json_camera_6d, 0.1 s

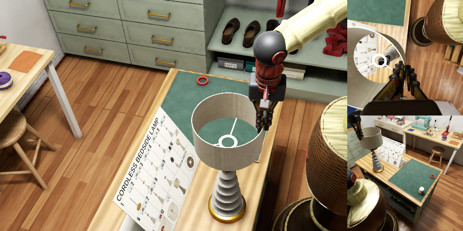R 258 25 1166, 10 66 74, 98 8 -20, 4. Base. Camera 1383, -9 -66 -75
{"arm": {"position": [0.258, 0.025, 1.166], "rotation": [0.192, -0.747, 0.637, 0.976, 0.076, -0.205], "gripper": 0.004}, "base": [0.000, 0.000, 0.000]}

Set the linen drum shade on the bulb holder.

{"arm": {"position": [0.255, 0.038, 1.160], "rotation": [0.193, -0.739, 0.645, 0.976, 0.078, -0.203], "gripper": 0.000}, "base": [0.000, 0.000, 0.000]}
